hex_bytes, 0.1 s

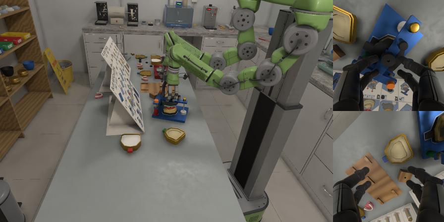R 46 582 1306, 0 100 0, -49 0 -87, 86, tips 19 -51 147, 18 51 147, -18 51 147, -18 -51 146. L 44 595 1076, -10 99 -4, 33 0 -94, 44, tips 18 30 147, 18 -30 147, -18 -30 146, -18 30 147. Base. Camera 710, 3 54 84, 100 -5 0

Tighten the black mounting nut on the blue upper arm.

80080080080080080050F800800800800800800800800800800800800800800800800800800A61800800800800800800800800800800800800800800800
